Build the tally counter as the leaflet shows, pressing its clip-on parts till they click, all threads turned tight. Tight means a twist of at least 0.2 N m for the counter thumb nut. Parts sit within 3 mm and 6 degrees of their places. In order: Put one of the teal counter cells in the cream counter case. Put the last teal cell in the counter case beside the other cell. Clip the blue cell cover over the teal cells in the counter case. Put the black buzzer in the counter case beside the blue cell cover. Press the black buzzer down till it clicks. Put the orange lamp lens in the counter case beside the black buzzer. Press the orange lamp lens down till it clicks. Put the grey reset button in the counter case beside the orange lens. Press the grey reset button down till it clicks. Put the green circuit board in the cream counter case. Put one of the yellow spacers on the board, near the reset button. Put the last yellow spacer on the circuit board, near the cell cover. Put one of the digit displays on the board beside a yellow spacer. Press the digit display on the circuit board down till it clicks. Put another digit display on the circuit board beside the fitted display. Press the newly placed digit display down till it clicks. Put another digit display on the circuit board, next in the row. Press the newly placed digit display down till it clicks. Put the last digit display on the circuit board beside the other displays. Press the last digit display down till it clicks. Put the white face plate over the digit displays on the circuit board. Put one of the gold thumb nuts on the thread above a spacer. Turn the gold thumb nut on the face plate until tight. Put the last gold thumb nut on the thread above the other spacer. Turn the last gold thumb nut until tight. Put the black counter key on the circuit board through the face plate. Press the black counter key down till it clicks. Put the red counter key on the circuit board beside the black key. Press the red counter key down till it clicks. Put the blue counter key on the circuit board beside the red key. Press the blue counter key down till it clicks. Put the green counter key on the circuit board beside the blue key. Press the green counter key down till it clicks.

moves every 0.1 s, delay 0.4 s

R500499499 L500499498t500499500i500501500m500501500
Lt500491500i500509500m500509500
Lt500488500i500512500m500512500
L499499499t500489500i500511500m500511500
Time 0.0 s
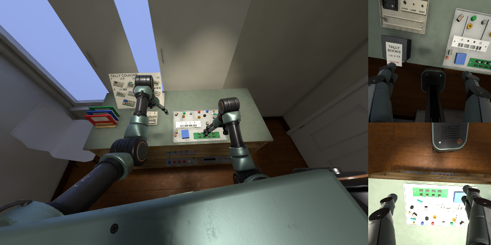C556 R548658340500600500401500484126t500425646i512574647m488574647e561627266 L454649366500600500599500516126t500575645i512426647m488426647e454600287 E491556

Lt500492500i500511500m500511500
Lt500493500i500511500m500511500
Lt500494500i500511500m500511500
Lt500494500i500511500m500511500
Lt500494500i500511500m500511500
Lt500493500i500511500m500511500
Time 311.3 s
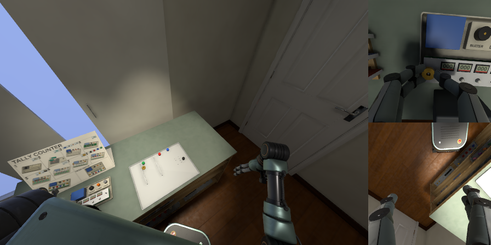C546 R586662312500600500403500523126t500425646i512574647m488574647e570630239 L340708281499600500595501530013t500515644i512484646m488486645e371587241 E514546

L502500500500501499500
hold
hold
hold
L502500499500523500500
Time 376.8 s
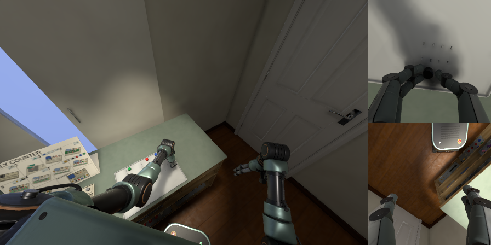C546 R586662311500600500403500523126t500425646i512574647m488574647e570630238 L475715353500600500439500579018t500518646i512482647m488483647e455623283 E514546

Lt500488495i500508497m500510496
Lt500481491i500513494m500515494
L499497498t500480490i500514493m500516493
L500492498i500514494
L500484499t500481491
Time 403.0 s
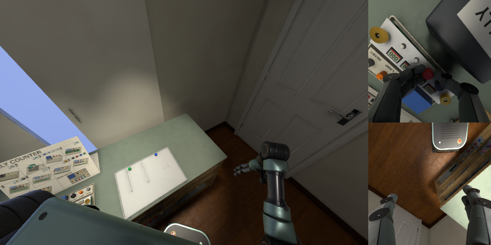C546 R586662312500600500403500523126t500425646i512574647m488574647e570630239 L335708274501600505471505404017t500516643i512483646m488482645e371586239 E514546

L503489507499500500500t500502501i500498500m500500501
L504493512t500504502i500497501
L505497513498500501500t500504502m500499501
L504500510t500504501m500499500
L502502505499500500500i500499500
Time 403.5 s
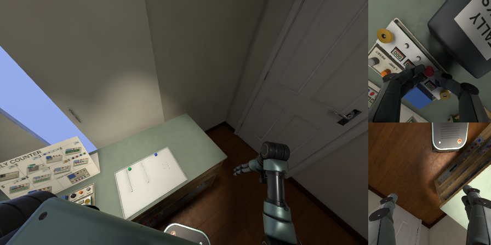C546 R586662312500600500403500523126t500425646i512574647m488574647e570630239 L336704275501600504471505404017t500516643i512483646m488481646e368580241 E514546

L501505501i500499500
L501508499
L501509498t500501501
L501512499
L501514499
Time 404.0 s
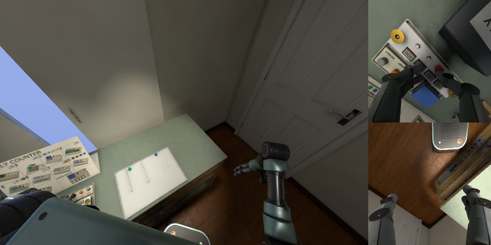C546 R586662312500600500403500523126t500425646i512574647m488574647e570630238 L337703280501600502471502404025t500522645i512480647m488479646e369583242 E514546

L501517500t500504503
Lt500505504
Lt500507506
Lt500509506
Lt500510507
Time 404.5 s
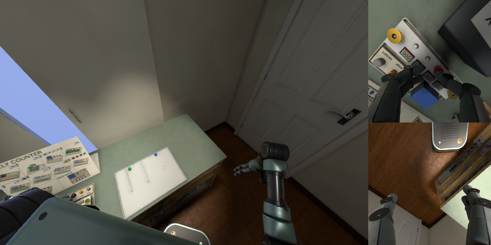C546 R585662312499600500403499523126t500425646i512574647m488574647e568630240 L335705281499600500471500404021t500518642i512480647m488479646e369586243 E514546

Lt500511507
L501512502t500512507
L501507502t500512506
L501504501t500512506
L501500500t500511504
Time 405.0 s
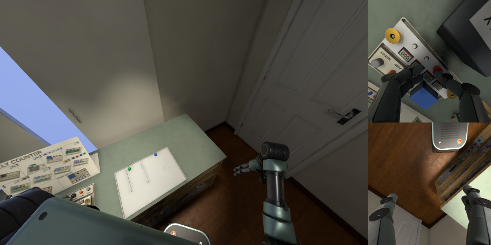C546 R585662312499600500403499523126t500425646i512574647m488574647e568630240 L334704281499600499471499404021t500518643i512480647m488479646e368586244 E514546

L501498499
L501497497
L501495496
L501494498t500502500
Lt500494497
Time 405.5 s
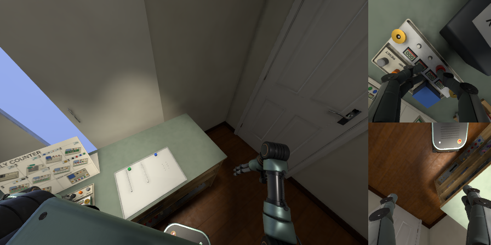C546 R586662312500600500403500523126t500425646i512574647m488574647e570630238 L337703281501600501471501404028t500525648i512479647m488479646e368582243 E514546

Lt500492496
hold
hold
B501499500
B508493500
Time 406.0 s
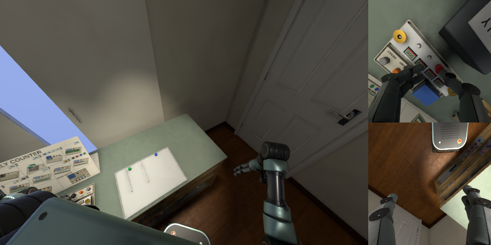C546 R586662312500600500403500523126t500425646i512574647m488574647e570630239 L337701281501600502471502404030t500527648i512479647m488479646e368579243 E514546

B519484500
B530475501
B535470501
B532473501
B522482500
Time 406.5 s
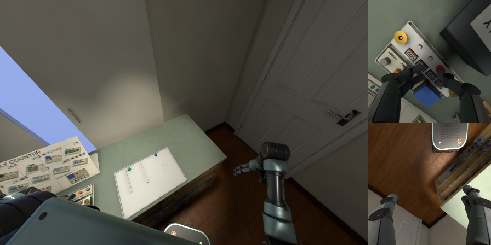C546 R587661312500600500403500523126t500425646i512574647m488574647e573630240 L338702281502600502471503404026t500523645i512479647m488479646e370579245 E514546

hold
hold
hold
hold
hold
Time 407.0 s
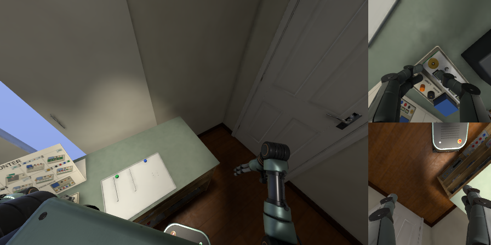C546 R584663310499600499403499523126t500425646i512574647m488574647e566630235 L335700279500600501471501404026t500522645i512479647m488479646e364579240 E514546

hold
hold
hold
hold
hold
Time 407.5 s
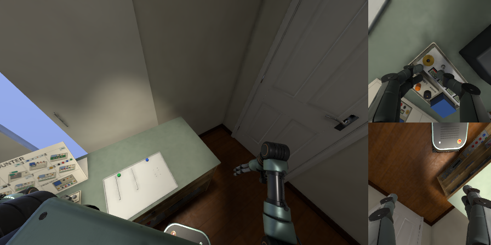C546 R587662312500600500403500523126t500425646i512574647m488574647e571630239 L337702281501600502471502404026t500523645i512479647m488479646e368579244 E514546

L506500504500502500500i500499500m500499500
R502500500 L516499512500505500500
L529500524500509500500
L538501531500511501500
L543502537500513501500
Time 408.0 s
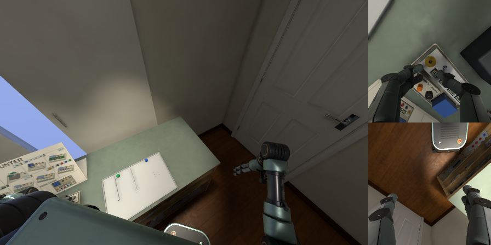C546 R586661312500600500403500523126t500425646i512574647m488574647e571630239 L338702281501600502471502404026t500523645i512479647m488479646e368579244 E514546

L546503539500513500500
L546503539500513500500
L547502538500513500500
L547502539500514500500
L547503539500514500500
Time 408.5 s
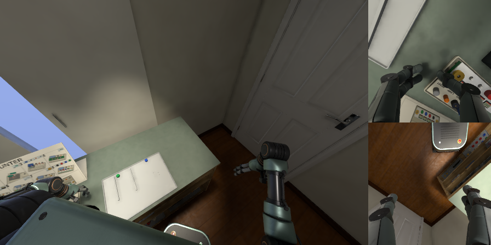C546 R586662312500600500403500523126t500425646i512574647m488574647e570630239 L356703297501600501453502412027t500522645i512479647m488478646e370585245 E514546

L547503539500513500500
L547502540500513500500
L546502539500513501500
L546503538500513501500
L548503539500514500500
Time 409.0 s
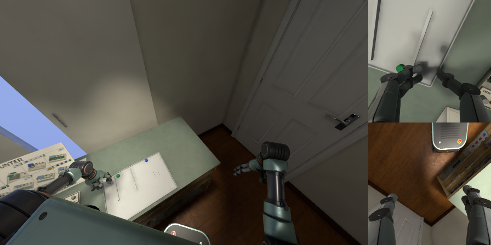C546 R586662312500600500403500523126t500425646i512574647m488574647e570630239 L380705318501600501433501426027t500522645i512479647m488478646e382604250 E514546

L547502539500514500500
L546502539501513501500
L546503538501513501500
L542502535500513500500
L535501529500513500500
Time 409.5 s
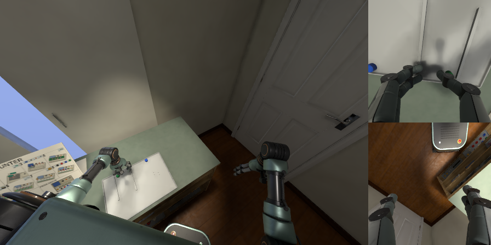C546 R586662312500600500403500523126t500425646i512574647m488574647e570630238 L403707338501600500417501444027t500523645i512479647m488478646e403620264 E514546

L528501523500511500500
L522501517501509501500
L513500511501506501500
L509499506500504500500
hold
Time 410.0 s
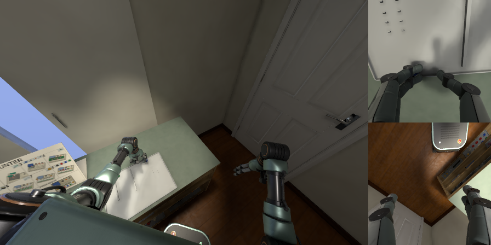C546 R586662311500600500403500523126t500425646i512574647m488574647e570630238 L421708354500600500407500462027t500522645i512479647m488478646e419623278 E514546

hold
hold
L500499499
hold
hold
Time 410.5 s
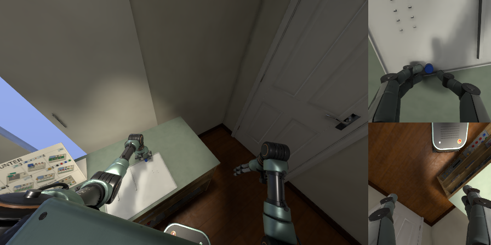C546 R586662311500600500403500523126t500425646i512574647m488574647e570630238 L427709359500600500405500470027t500522645i512479647m488478646e426622284 E514546

L500503499
L501507500501500500500
L501510500
L500512499
L499510499
L500506499t500496500i500505500m500504500
L500503499t500495500m500505500
L500502499t500495500i500505500
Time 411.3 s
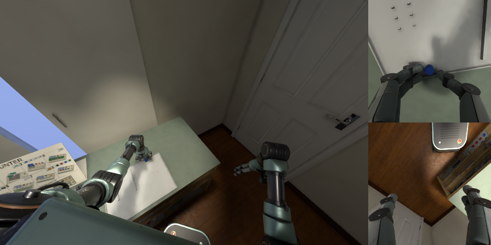C546 R586662311500600500403500523126t500425646i512574647m488574647e570630238 L427712359500600500405500470027t500522645i512479647m488478646e428621286 E514546

Lt500495500i500505500m500505500
L500500498t500495500i500505500m500505500
Lt500499500i500505500m500505500
Lt500496498i500503499m500502499
Lt500489495i500508497m500507497
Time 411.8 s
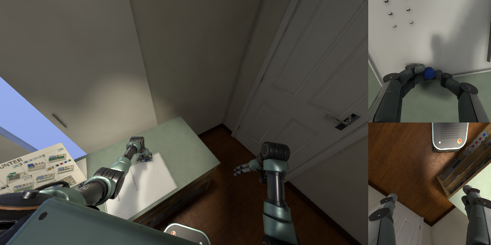C546 R586662311500600500403500523126t500425646i512574647m488574647e570630238 L427715360500600501405500470018t500518645i512483647m488483646e429620288 E514546

L499500498t500481491i500513494m500512494
L500496498t500481491i500514494m500514494
L500491498t500482492
L500484499
L499478498
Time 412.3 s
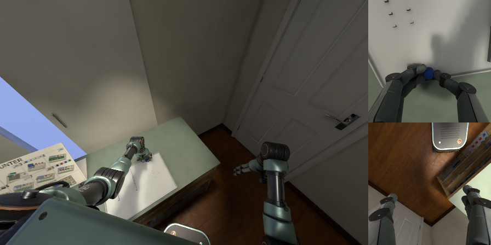C546 R586662311500600500403500523126t500425646i512574647m488574647e570630238 L427715359500600501405500470012t500515645i512486646m488485646e429620288 E514546

L500474499
L500474498
L501480499
L500487499
hold
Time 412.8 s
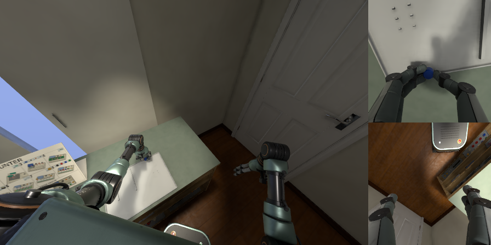C546 R586662311500600500403500523126t500425646i512574647m488574647e570630238 L427707359500600501405500470011t500514644i512486646m488485646e425622283 E514546

hold
L500499499
hold
hold
hold
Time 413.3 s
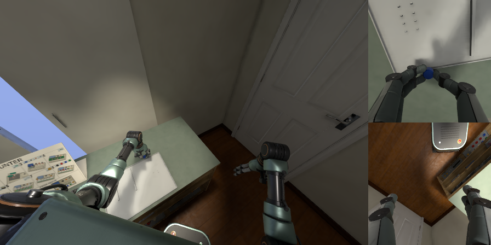C546 R586662311500600500403500523126t500425646i512574647m488574647e570630238 L427701359500600501405500470011t500514644i512486646m488485646e424623281 E514546

L494499493500498500500
L486499486500496500500
L473499474500492499500
L462499465500490499500
L455499458500489499500
L454499457501488499500
L454499457501488500500
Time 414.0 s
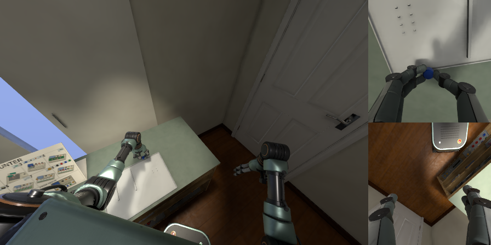C546 R586662311500600500403500523126t500425646i512574647m488574647e570630238 L423701355500600500406500466011t500514644i512486646m488485646e417623276 E514546

L454499456500488500500
L454499456500488499500
L454499457500488499500
L453499456500488499500
L454499457500488499500
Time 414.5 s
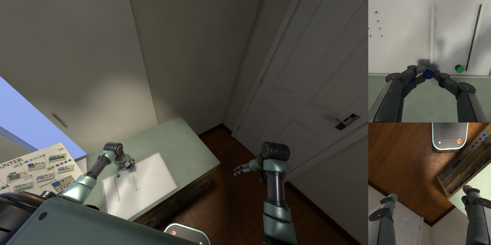C546 R586662312500600500403500523126t500425646i512574647m488574647e570630238 L400701335501600501415501447011t500514644i512486646m488485646e394615257 E514546

L454499456500488500500
L454499457501488500500
L453499456501488500500
L454498457500489500500
L453498455500488500500
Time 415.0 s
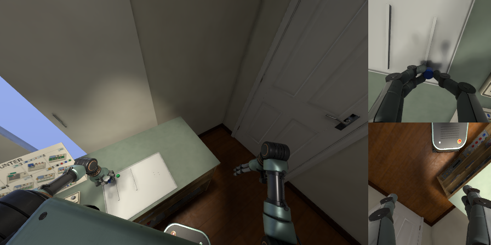C546 R586662312500600500403500523126t500425646i512574647m488574647e570630239 L376701313502600502429503430011t500514644i512486646m488485646e374593247 E514546

L454499456500488500500
L453499455501488500500
L454499456501488500500
L460498461501488500500
L466499466500488500500
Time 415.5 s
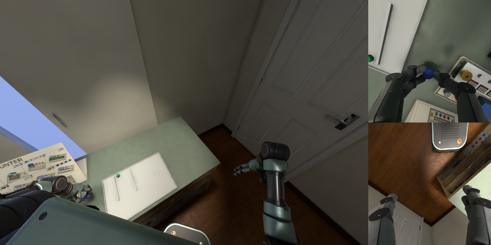C546 R586662312500600500403500523126t500425646i512574647m488574647e570630239 L352701290501600503445503417011t500514644i512486646m488485646e367577245 E514546

L472501472500489500500
L480503480500491500500
L488504487500494500500t500484493i500514494m500515494
L495505494
L500503497500499500500
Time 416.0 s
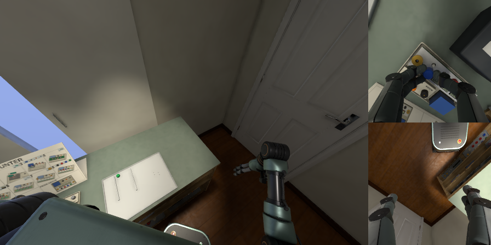C546 R586662312500600500403500523126t500425646i512574647m488574647e571630239 L331701271501600504463504407011t500514644i512486646m488485646e368579240 E514546

hold
hold
hold
hold
L501500500501500501500
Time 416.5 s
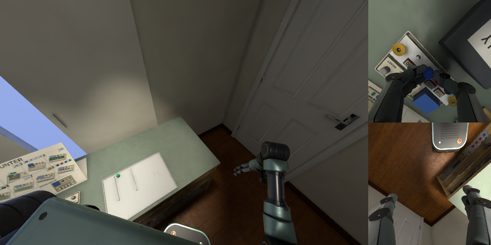C546 R586662312500600500403500523126t500425646i512574647m488574647e571630239 L326704266501600504470504405011t500514645i512486646m488486646e370584238 E514546

L501501500
L501503499
L501504499
L501505499
L501505499
L501504499
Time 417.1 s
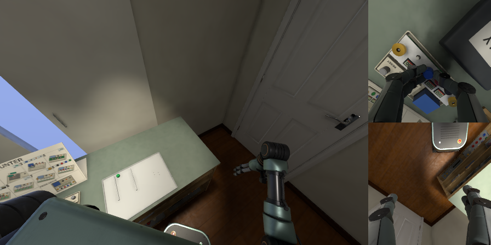C546 R586662312500600500403500523126t500425646i512574647m488574647e571630239 L326705267500600505470505405011t500514645i512486646m488486646e371585238 E514546

L501504499
hold
hold
hold
hold
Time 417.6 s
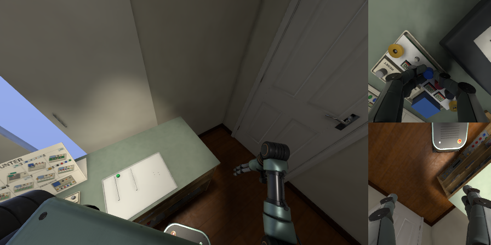C546 R586662312500600500403500523126t500425646i512574647m488574647e570630239 L326707267500600505470505405011t500515645i512487646m488486646e372589238 E514546

hold
L500503499t500475487i500520491m500521490
L500505499t500471484i500523489m500524488
L500506499i500524489
L500508500i500524488m500525488
L500510500
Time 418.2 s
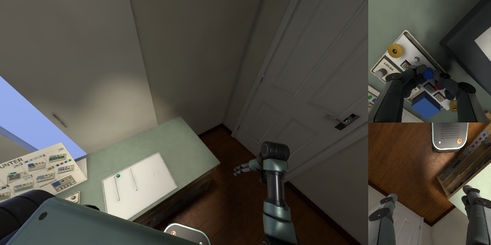C546 R586662312500600500403500523126t500425646i512574647m488574647e570630239 L326707267500600505470505405011t500514644i512487646m488486646e372590239 E514546

L500512500t500471483i500524489m500524489
hold
hold
L500507500
L500503500t500478489i500518492m500518492
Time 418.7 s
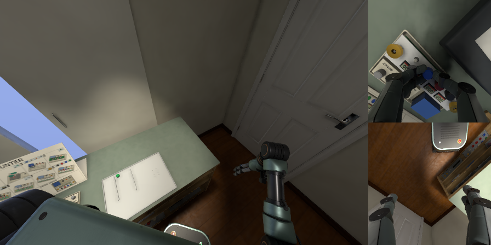C546 R585662312499600500403499523126t500425646i512574647m488574647e568630239 L324708267500600504470504405010t500513643i512487646m488486646e372592240 E514546

L500501500t500492497i500507498m500507498
L501499500t500501500i500499500m500499500
Lt500502500i500498500m500498500
L500499500t500502500i500497500m500497500
L500498499t500502500m500497500
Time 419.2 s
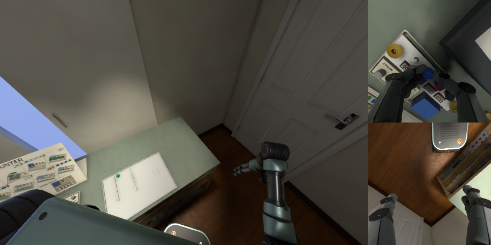C546 R586662312500600500403500523126t500425646i512574647m488574647e570630239 L326708267500600505470505405010t500513644i512486646m488486646e372591239 E514546

L500496499i500498500
L500492500
L501489500
L503488503
L504489507499500500500t500502500i500498500m500499500
L505493511498500500500t500503501m500498501
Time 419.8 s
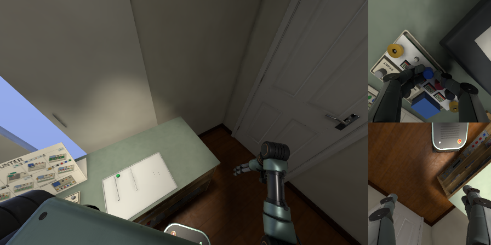C546 R586661312500600500403500523126t500425646i512574647m488574647e571630239 L326707267500600505470505405018t500517644i512482646m488482646e372588238 E514546

L505497513498500500500t500503501i500498500
L504500511t500503501
L502502506499500500500
L501505501
L501508498
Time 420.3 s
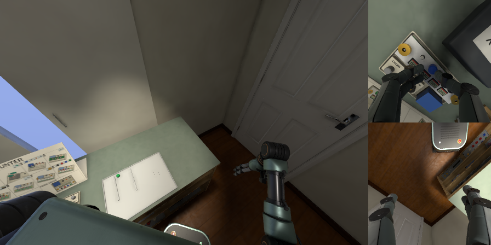C546 R586662312500600500403500523126t500425646i512574647m488574647e571630239 L328702270500600503470503405022t500520645i512480646m488480646e369583240 E514546

L501509498
L501512499
L501514500t500503502
L502516500t500505504
L502516501t500506505
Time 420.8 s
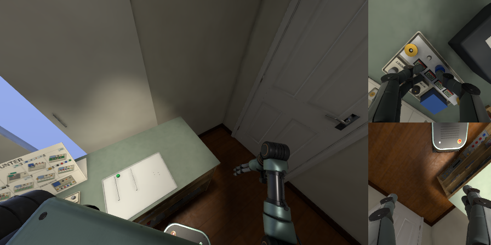C546 R586662312500600500403500523126t500425646i512574647m488574647e570630239 L327704273500600501471501404023t500520644i512480646m488480647e370587242 E514546

Lt500508506
Lt500510506
L502516502t500511506
L502515502t500512506
L502512502t500513507
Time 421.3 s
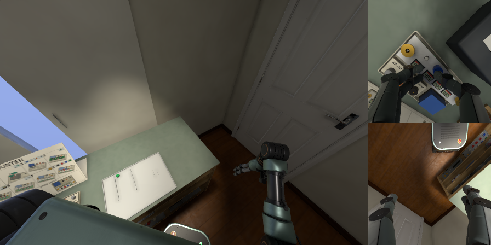C546 R585662312499600500403499523126t500425646i512574647m488574647e568630240 L325705273499600499470499405020t500517642i512480646m488480647e370589243 E514546

L502507502t500513507
L501503501t500513506
L501500499t500512504
L501499498
L502497498t500510502i500499501m500499500
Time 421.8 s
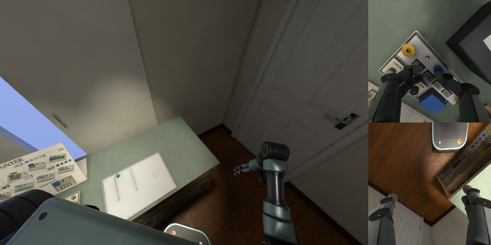C546 R585662312499600500403499523126t500425646i512574647m488574647e568630240 L326704273499600499470499405022t500519644i512480646m488480647e369588243 E514546

L506496501502504500500t500508501
L512495509501510500500t500503499i500499500
L524495523500518500500t500494497
L535497534500525500500t500492497
L542499543500529500500t500493498
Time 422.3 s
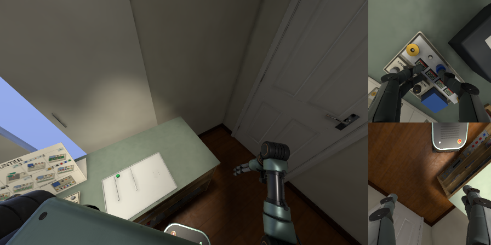C546 R586661312500600500403500523126t500425646i512574647m488574647e571630239 L329702273500600501470501405034t500530649i512479647m488479647e369582241 E514546

L545499545500529500500
L545499545500529500500t500498499
L545499543500528500500
L544499543500528501500
L544499544500529501500
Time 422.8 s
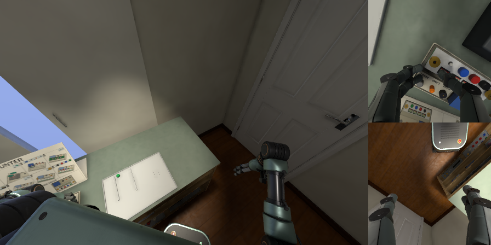C546 R586662312500600500403500523126t500425646i512574647m488574647e571630239 L343702289500600501436501423028t500524646i512479646m488479647e368581245 E514546

L545499545500529500500
L543500543500528500500
L540503540500529500500
L534506533500528501500
L525511523500524501500
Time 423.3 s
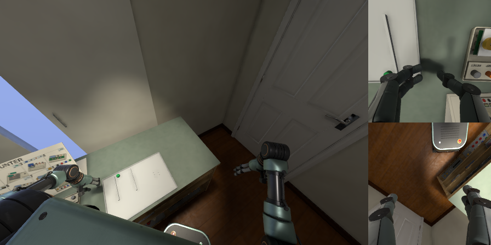C546 R586662312500600500403500523126t500425646i512574647m488574647e570630239 L366702312500600500407500464027t500523645i512479646m488479647e376596250 E514546

L517514515501520501500
L509513508501514500500
L504508502500508500500
hold
hold
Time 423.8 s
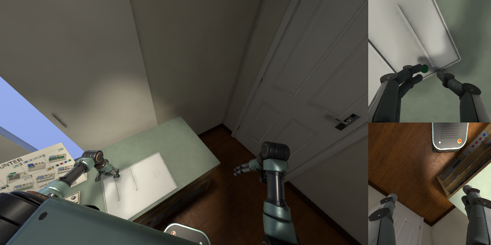C546 R586662312500600500403500523126t500425646i512574647m488574647e570630238 L382704328500600500400500507027t500523645i512479646m488479647e388610257 E514546

L500499499
hold
hold
hold
L500503499
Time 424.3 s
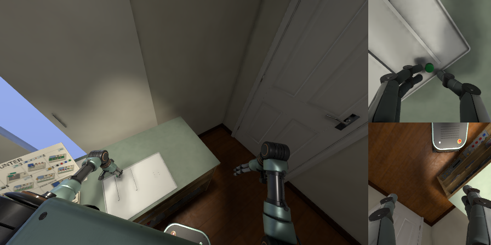C546 R586662312500600500403500523126t500425646i512574647m488574647e570630238 L384709331500600500402500521027t500523645i512479646m488479647e393614260 E514546

L500507498501501500500
L501511498
L501512498500500500500
L501510499
L500507499500500500500t500496500i500504500m500505500
hold
L500501499t500496500i500504500m500505500
